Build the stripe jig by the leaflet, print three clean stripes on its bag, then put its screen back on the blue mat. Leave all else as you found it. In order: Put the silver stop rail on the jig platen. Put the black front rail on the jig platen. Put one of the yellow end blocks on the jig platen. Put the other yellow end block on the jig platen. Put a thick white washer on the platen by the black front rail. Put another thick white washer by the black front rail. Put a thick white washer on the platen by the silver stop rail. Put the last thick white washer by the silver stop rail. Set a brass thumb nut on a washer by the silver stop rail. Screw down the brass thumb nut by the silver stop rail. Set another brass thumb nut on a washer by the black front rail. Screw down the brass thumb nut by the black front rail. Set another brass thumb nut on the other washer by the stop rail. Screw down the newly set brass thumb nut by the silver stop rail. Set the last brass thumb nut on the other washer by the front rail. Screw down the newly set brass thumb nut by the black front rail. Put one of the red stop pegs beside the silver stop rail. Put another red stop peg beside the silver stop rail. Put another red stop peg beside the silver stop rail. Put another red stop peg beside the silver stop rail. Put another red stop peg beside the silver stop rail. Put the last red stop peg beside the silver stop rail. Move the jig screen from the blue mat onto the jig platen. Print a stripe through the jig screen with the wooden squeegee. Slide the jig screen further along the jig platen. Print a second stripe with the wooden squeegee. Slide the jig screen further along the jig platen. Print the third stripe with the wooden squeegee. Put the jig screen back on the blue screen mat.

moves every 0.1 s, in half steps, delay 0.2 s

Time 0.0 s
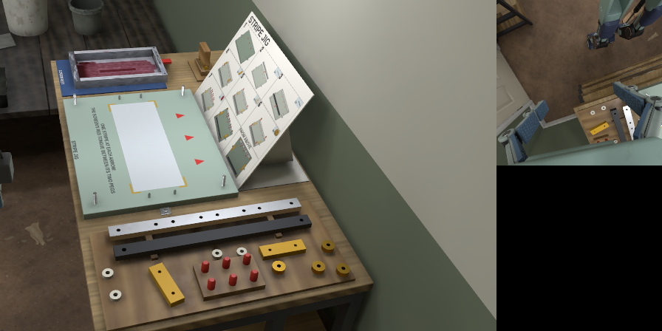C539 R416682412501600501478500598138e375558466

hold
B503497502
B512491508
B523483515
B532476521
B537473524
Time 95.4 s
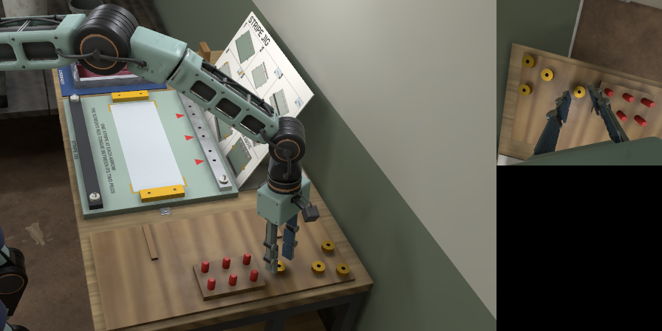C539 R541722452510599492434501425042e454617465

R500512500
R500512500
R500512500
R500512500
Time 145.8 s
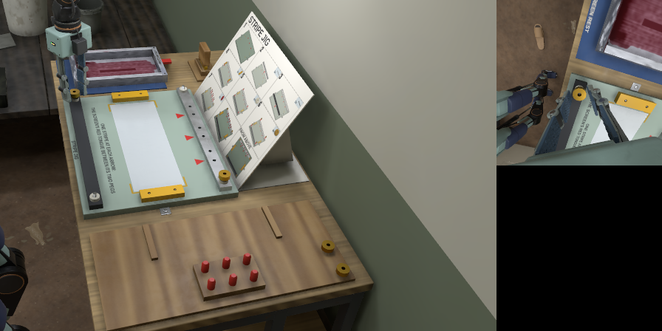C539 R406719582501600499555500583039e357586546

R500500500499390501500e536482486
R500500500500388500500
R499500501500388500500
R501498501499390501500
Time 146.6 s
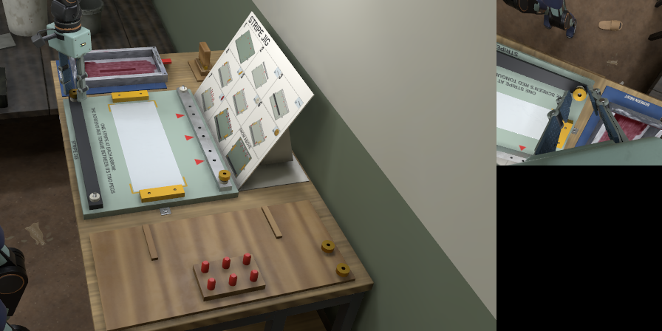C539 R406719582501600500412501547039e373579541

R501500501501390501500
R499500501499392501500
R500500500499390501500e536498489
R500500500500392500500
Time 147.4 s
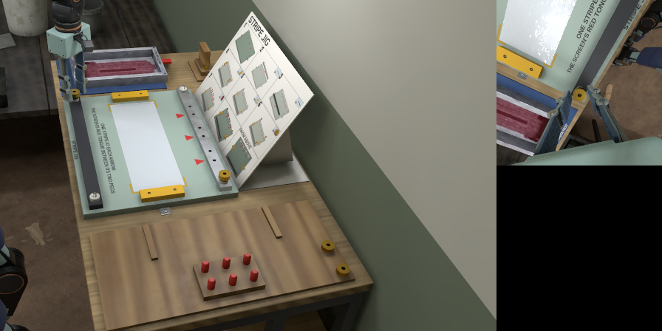C539 R406719582500600501461501408039e391577534

R500500500501392501500e535506485
R500500500500394500500
R499500501500392500500
R500500500500406500500
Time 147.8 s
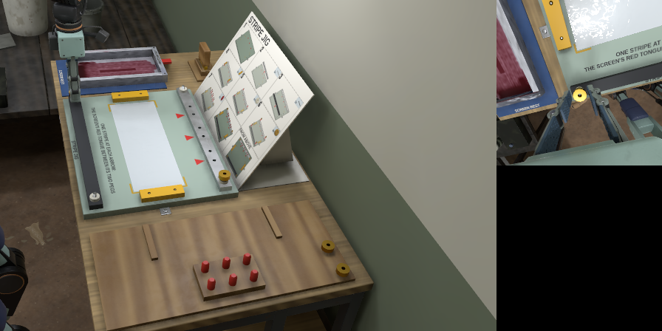C539 R406719582499600500541501409039e400578531

R500500500500428500500
R500500500500460500500
R500500500500484500461
hold
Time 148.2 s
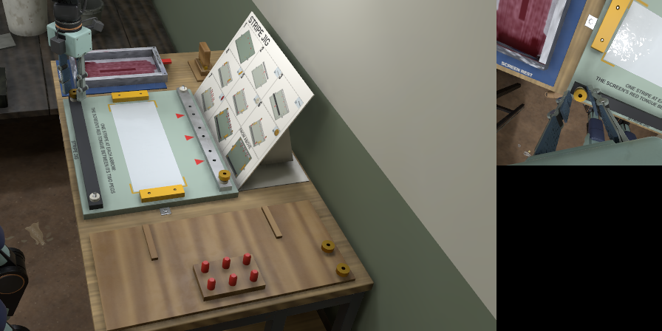C539 R406719582500600500587500451039e407580528

hold
hold
hold
hold
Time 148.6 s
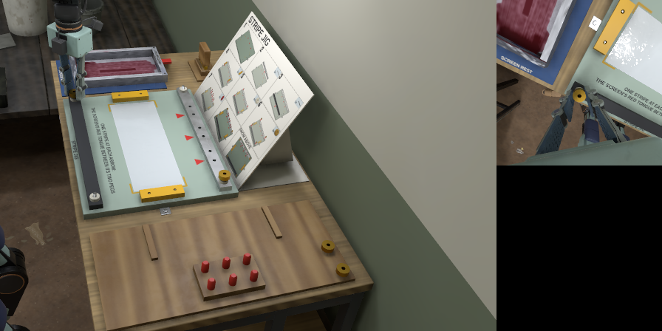C539 R406719581500600499589500454026e407580528

hold
hold
R499500501501528501500
R499500501501560501500
R497500500500586500500
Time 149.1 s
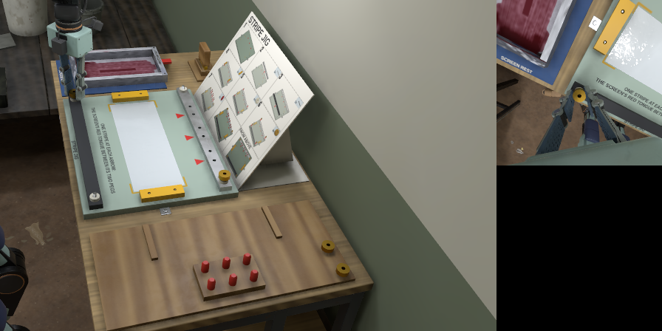C539 R406719581500600499587500451025e407580528

R497500500500606500500e458490516
R497500500501618501500
R496500501500620500500
R497500503500620500500
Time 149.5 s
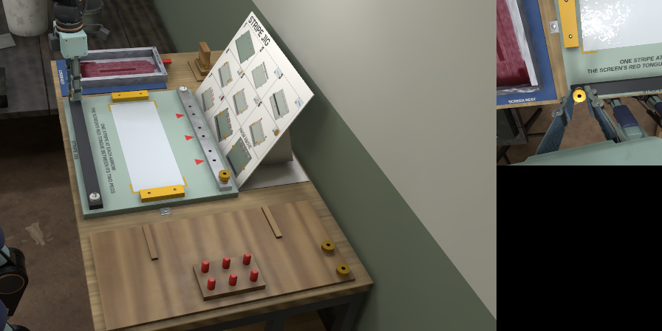C539 R406719581499600500537500407025e402578530

R497500503501622499500
R497500503501618499500e449496518
R499500501501620499500
R499500501501618499500
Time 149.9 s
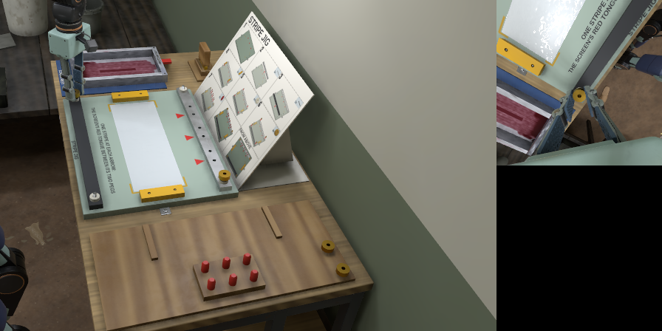C539 R406719581499600500450500413025e393577533

R500500503501618499500
R500500503500618497500
R500500503500620497500
R501500501500622497500e445510520
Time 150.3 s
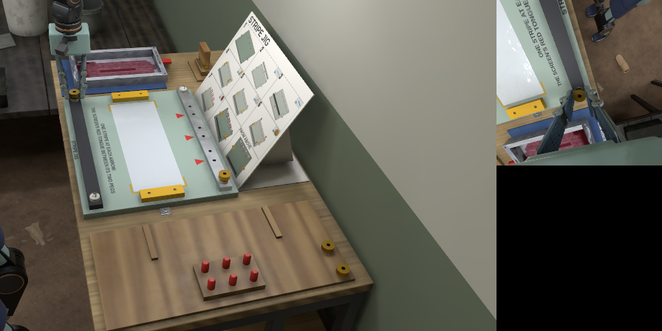C539 R406719581500600501401500483025e384577537

R501500501500618497500
R503500500500618497500
R503500500500620497500
R503500500499618496500e445522520
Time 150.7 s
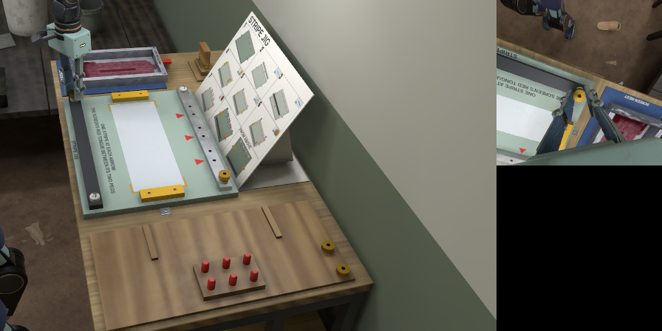C539 R405719581500600500425499567025e374579540

R504500499499618496500
R504500499499620496500
R506500497497620497500
R504500496499618499500e452530516
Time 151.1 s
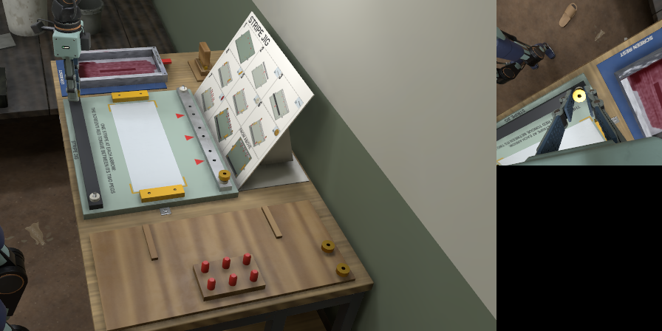C539 R405719582500600500505500600025e364582544

R504500496497618497500
R504500496497618497500
R503500495499618499500
R505500493499618499500
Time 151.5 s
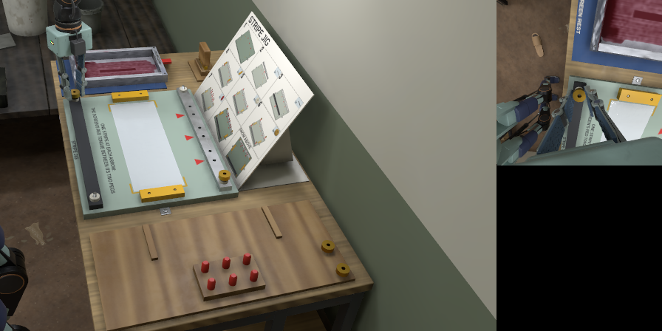C539 R405720582499600500581501559025e355588547

R503500495497616497500e461532511
R503500495497594497500
R502500493499572499500
R502500493499540499500
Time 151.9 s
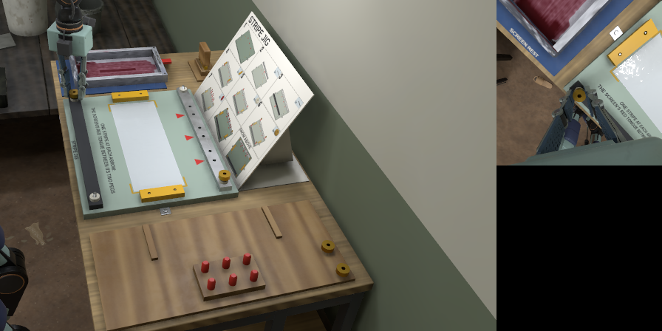C539 R406720582498600500597502478025e348594549

hold
hold
R500500500500500500500
hold
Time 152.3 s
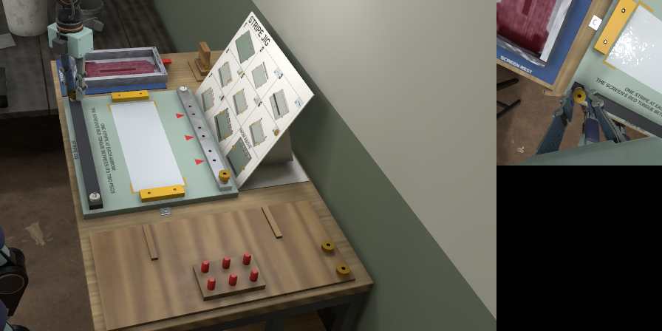C539 R406720582498600501589502454025e346596550

hold
hold
R500500500500498500513
hold
R500500500500500500500
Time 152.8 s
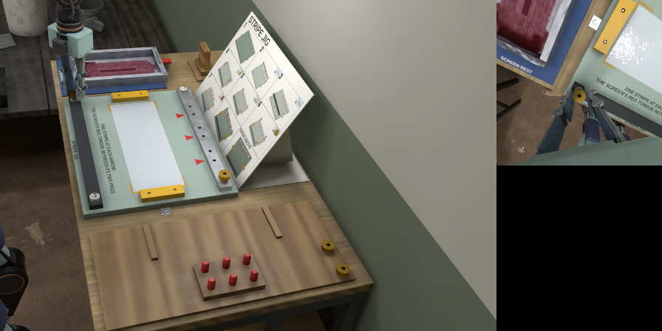C539 R406720582498600501589502454025e346596550

hold
R499500499500498500500
R500500497499480499500
R502500496499454499500
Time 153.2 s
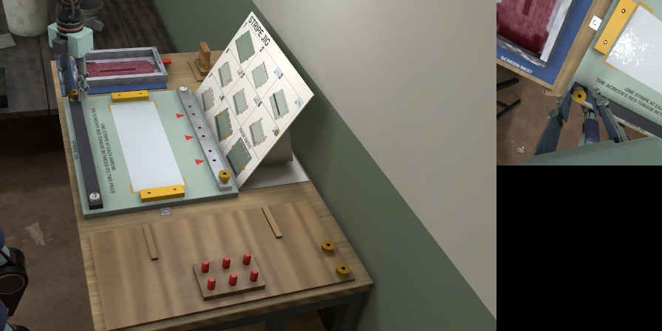C539 R406720582498600501589502454039e346596550

R502500496499426499500
R500500497499402501500e522480494
R500500500499392501500
R500500500499392501500
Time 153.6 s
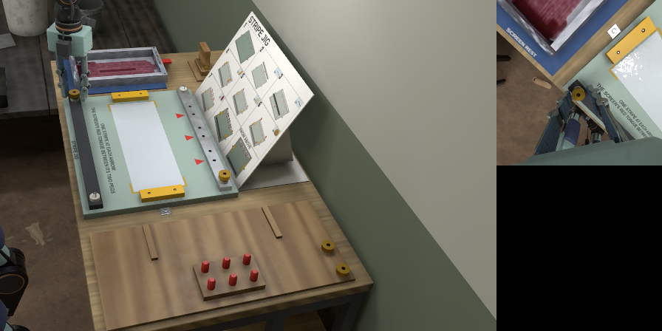C539 R406720582500600499600500495039e348593549

R501500501500390500500
R501500501501390501500e532476488
R500500500499388501500
R500500500499388501500
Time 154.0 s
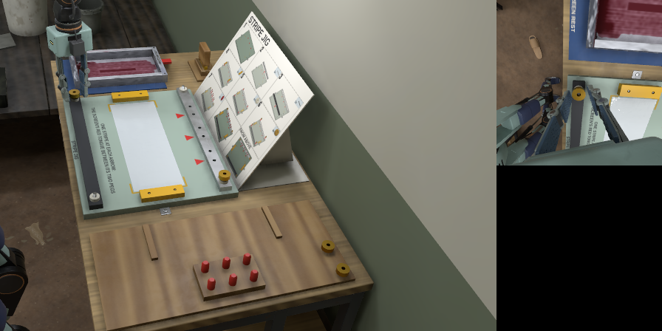C539 R406720582500600499572500570039e355588547

R499500501499388501500
R500498500499390501500
R499498501499390501500
R500500500500390503500e539484487
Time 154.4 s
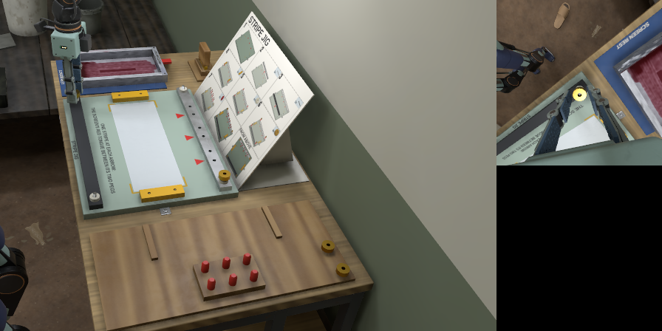C539 R406720582501600499496501600039e363583544

R500500500500390503500
R500500500500392500500
R499500501500390500500
R499500501499390501500
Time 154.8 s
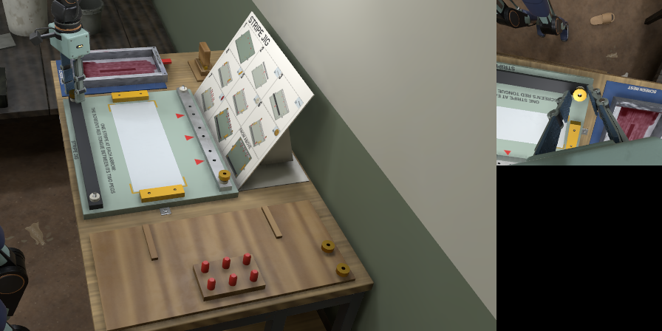C539 R406720582501600500424501565039e371580541

R500500500499392501500
R501500501501390501500
R500500500501390501500e536496486
R500500500499392501500
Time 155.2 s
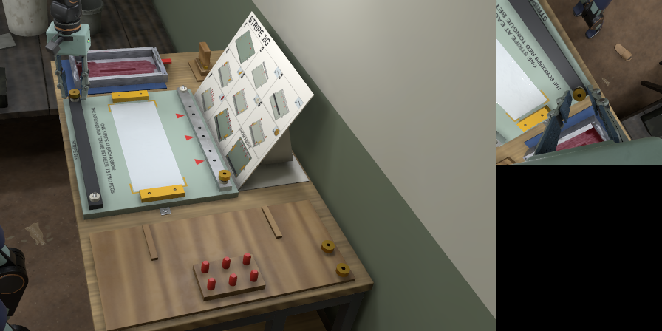C539 R406720582501600500401501487039e381578538

R499500501500392500500
R500500500500392500500
R500500500500392500500
R499500501500392500500
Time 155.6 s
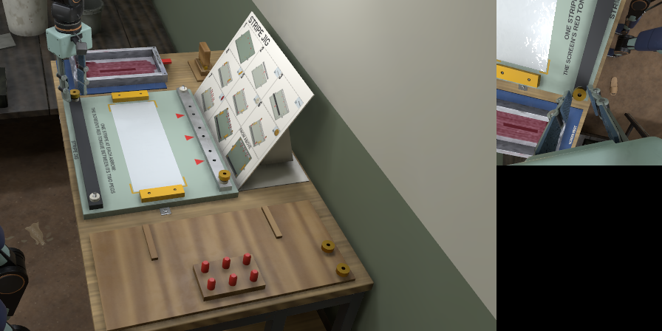C539 R406720582500600501443501418039e389577535

R500500500500392500500
R500500500499390501500e537506488
R500500500499392501500
R499500501500390500500
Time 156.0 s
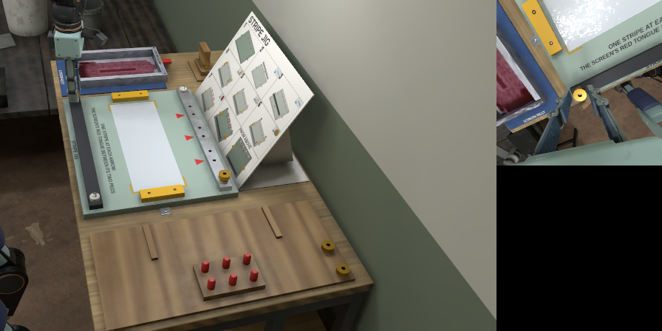C539 R406720582500600500521500402039e398578532

R500500500500406500500
R500500500501430501500
R500500500501458501500
R500500500500486500461
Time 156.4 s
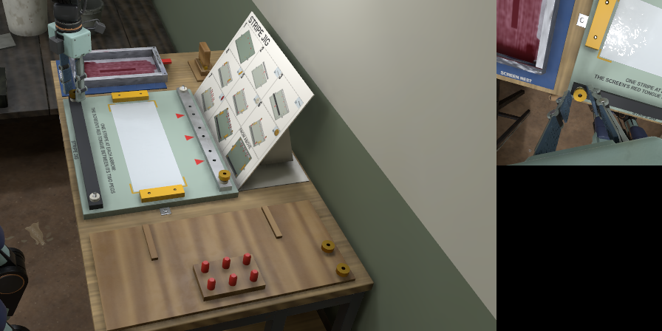C539 R406720582499600499582500443039e406580529

hold
hold
hold
hold
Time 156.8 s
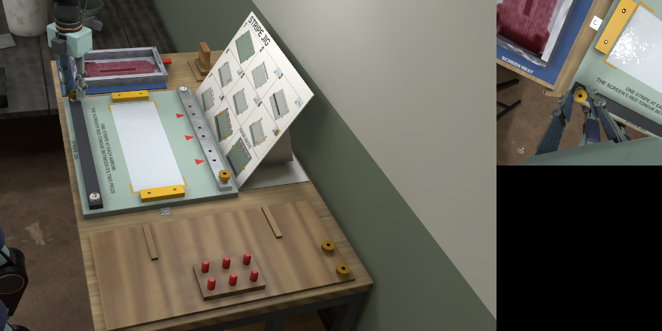C539 R406720582500600499588500453027e408580528

hold
hold
hold
R497500500500526500500
R497500500500556500500
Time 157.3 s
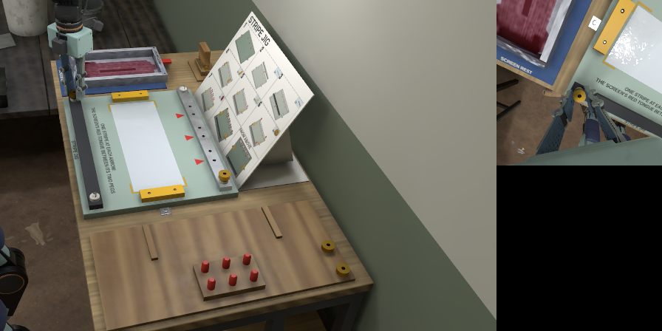C539 R406720582499600499588500453025e408580528

R497500500500586500500
R497502500500608500500e457490515
R496502501500618500500
R496502501500618500500
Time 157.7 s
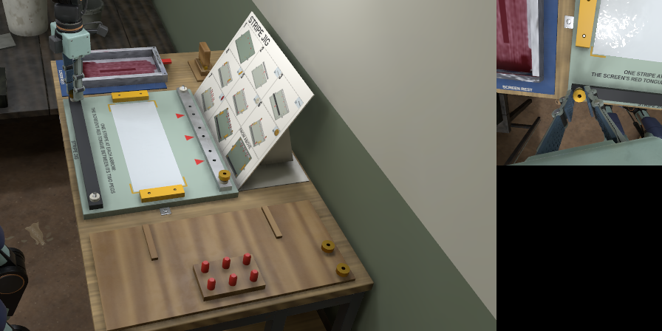C539 R406720581499600500557500418025e405579529

R496502501500618500500
R496502501501618499500
R497502503501618499500e449496518
R497502503501618499500
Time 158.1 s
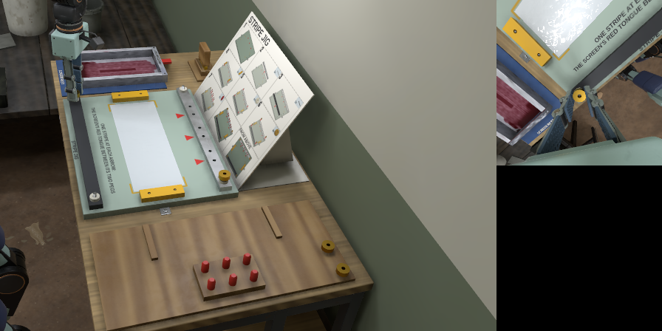C539 R406720581499600500473500404025e396578532

R497502503501618499500
R498502504501616499500
R500502503501618499500
R500502503500620497500
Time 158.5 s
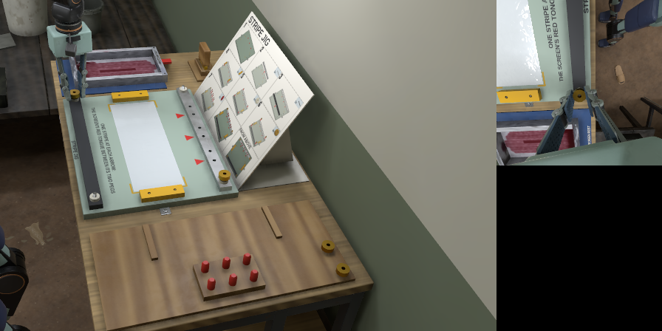C539 R406720581500600501409500458025e387577536

R500502503500618497500e444510521
R503502503500616497500
R503502503500620497500
R504502502500620497500
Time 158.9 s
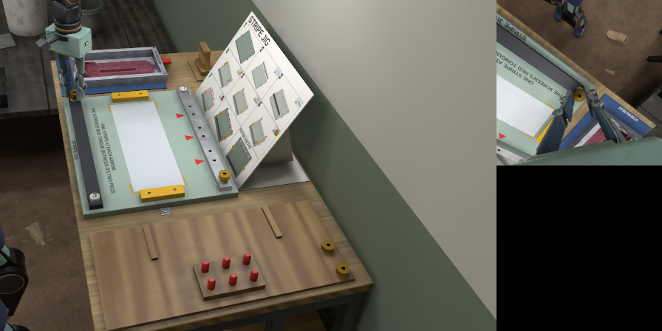C539 R405720581500600500410500543025e377578539

R504502502500620497500
R506502500499618496500
R504502499499620496500e445526520
R506502497497616497500
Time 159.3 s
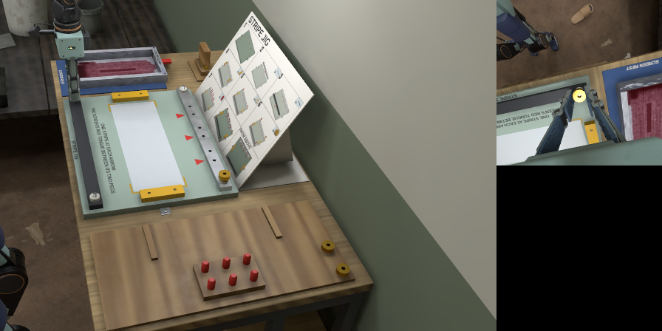C539 R405720582500600500475500597025e368581542

R506502497497600497500
R506502497497582497500
R504502496497574497500e467522511
R506502495499572499500
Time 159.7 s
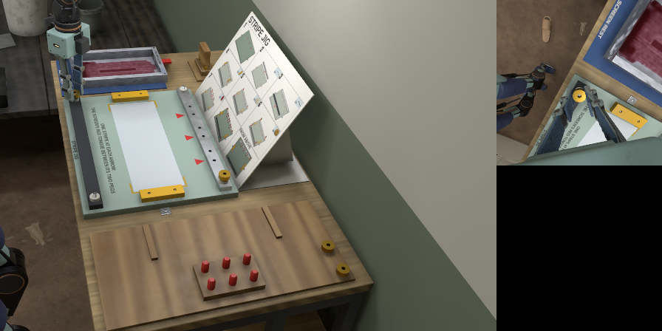C539 R405720582499600500550500587025e360585546

R506502495499572499500
R505502493499572499500
R505502493499572499500e470522511
R505502493497572497500
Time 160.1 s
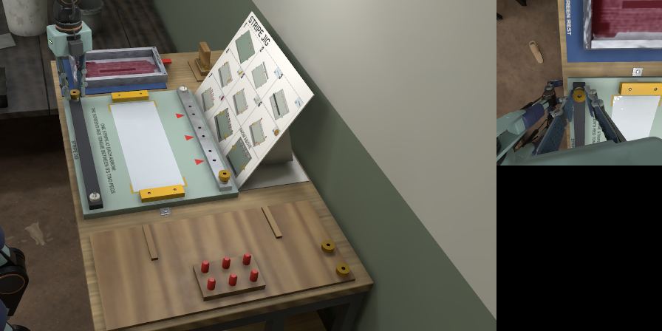C539 R405720582499600500587501550025e355588547

R505502493497570497500
R503502492499572499500
R503502492499572499500
R502500493499572499500
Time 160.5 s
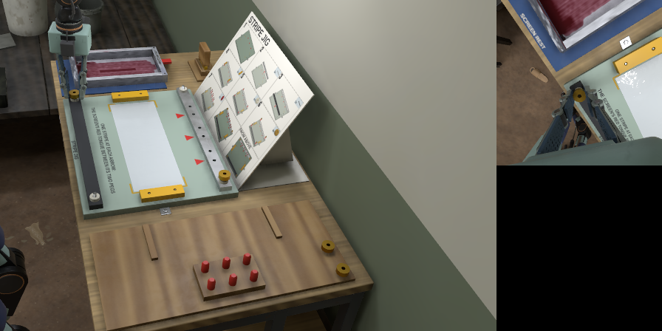C539 R405720583499600500600501500025e350592549

R502500493497572497500
R502500493497572497500e473524506
R500500500500498500500
hold
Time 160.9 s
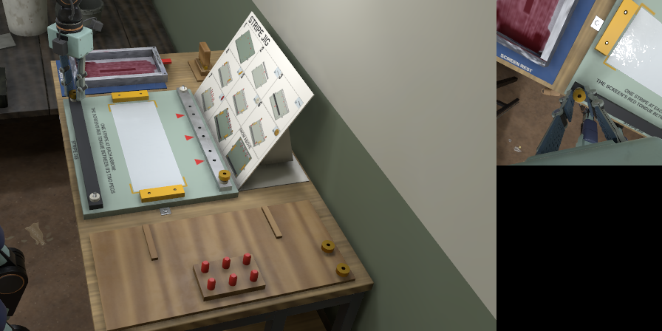C539 R406720582499600500587501451026e346595550

hold
hold
hold
R499500499500496500513
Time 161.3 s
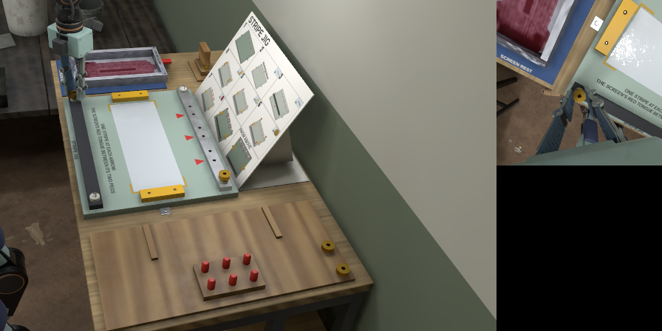C539 R406720583499600500590501456025e346596550

hold
hold
hold
hold
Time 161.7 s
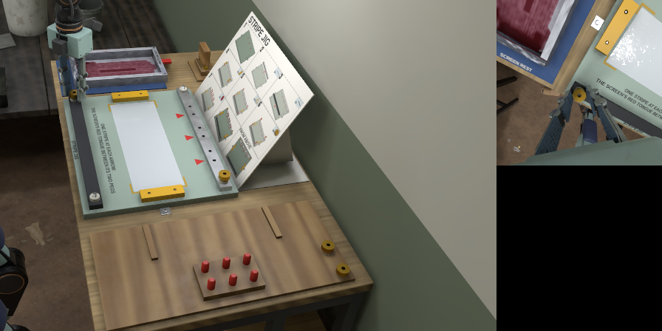C539 R406720582499600500590501457033e346596550

R501490501
R500476500
R503462497500496500500
R510452493500492500503
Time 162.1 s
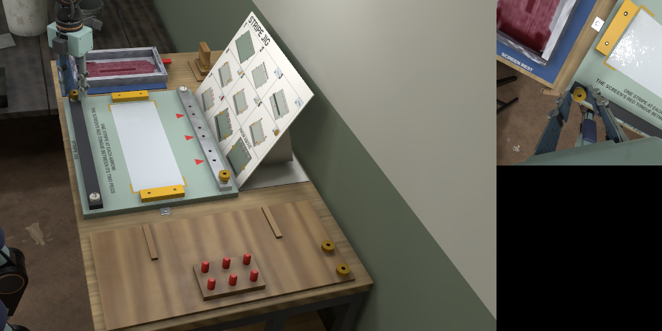C539 R406718583499600500591501458039e346595550

R525462483499480499500
R544482468497464497500
R568494453496444496500
R585498442495426494500
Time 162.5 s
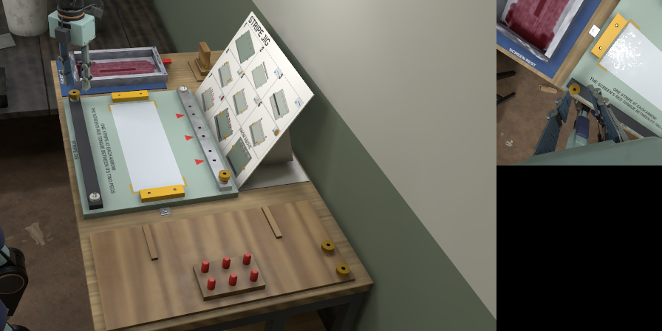C539 R409710580500600500595500469042e347589546

R597500432493416493500e568480495
R602500428491412492500
R603500426488410492500
R603498429488412495500
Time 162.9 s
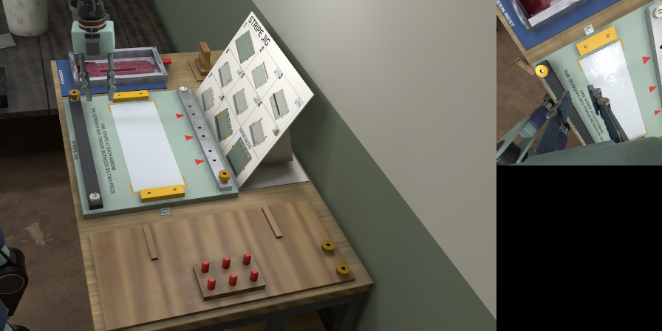C539 R429710566506600498597495524042e359584545

R600498429485412495500
R605500428485412495500
R602500430483414496500
R603500429480412496500
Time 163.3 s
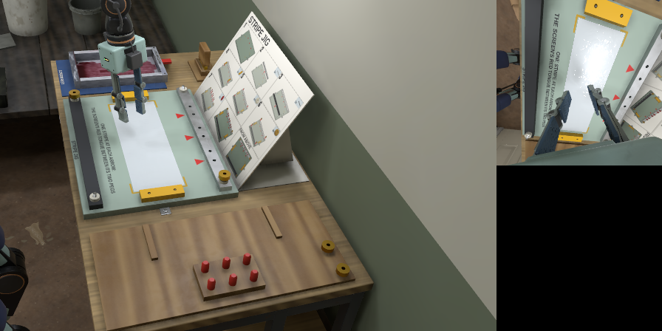C539 R451710550513599494561496579042e379580541

R602498430480412496500e577498466
R603498426479412497500
R602500428476414497500
R602500430475416499500
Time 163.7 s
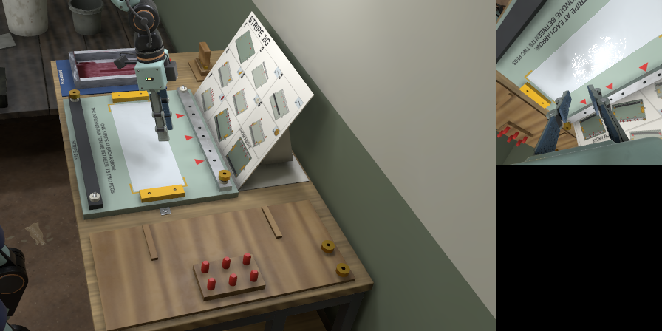C539 R474710535521597492499508600042e397579533

R603500429473414500500
R605500428472414498500
R603500426472416498500
R603500429470416500500
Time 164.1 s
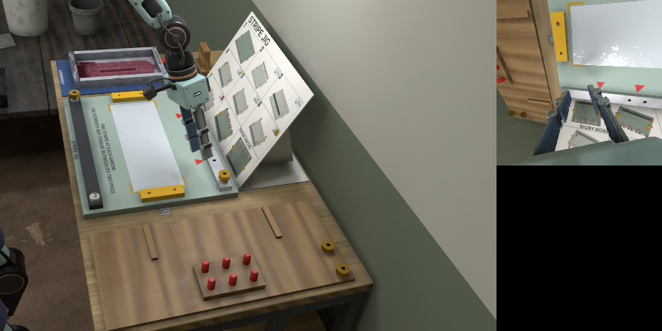C539 R497710519528595489440526576042e414580523

R605500428466416501500
R605500428464416502500
R603500429464418502500
R600500429464420502500
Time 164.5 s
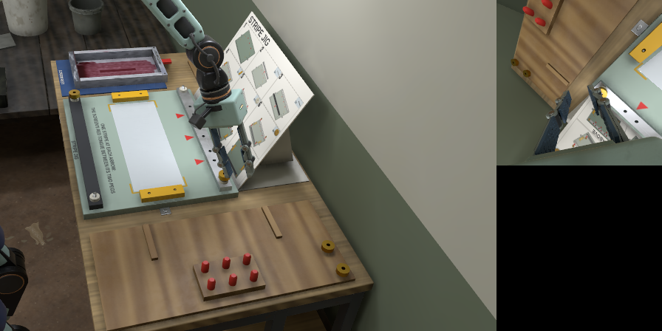C539 R520710503535593486409537518042e429585509

R603500429462418502500
R605500428460418503500e549550435
R600500429460422503500
R599500433460426503500
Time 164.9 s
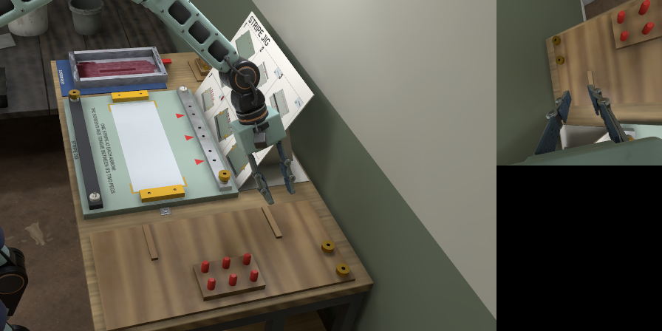C539 R542710487541590484417530453042e442593494

R585508442464436502500
R569518454470448503500
R546534470479464500500
R528546483487478498500
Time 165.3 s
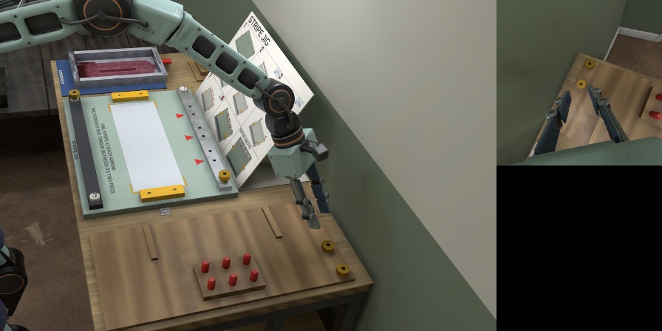C539 R562710473547587482452508413042e451607480

R512546495493490498500
R504532502
R500518503
hold
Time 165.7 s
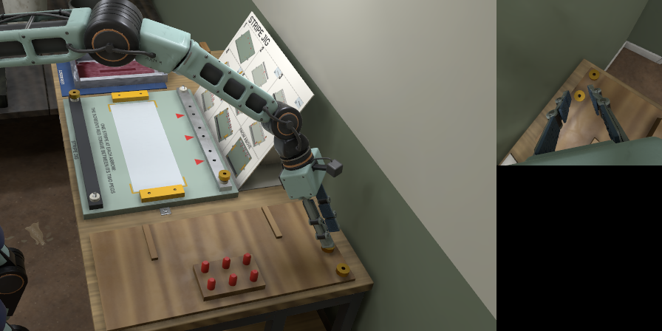C539 R568719469549585481465500406042e455619476

hold
hold
hold
R501502501
R501506504503498500500
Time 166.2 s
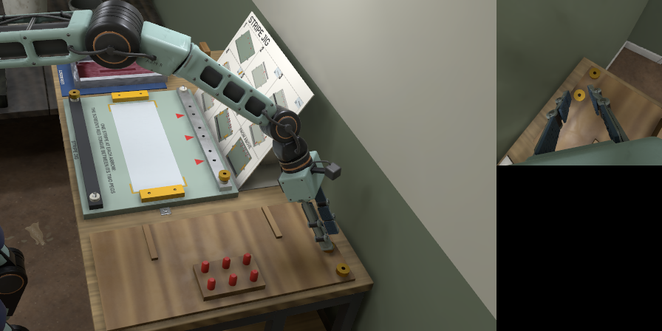C539 R567720469550585481465500406042e455621477

R503510506
R501510501
R500512503
R500510503
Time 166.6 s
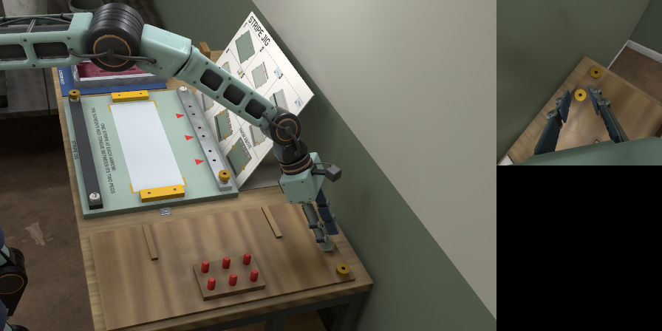C539 R568722470550585483466501406042e455622476

R501510501
R500510500
R500512500
R500512500
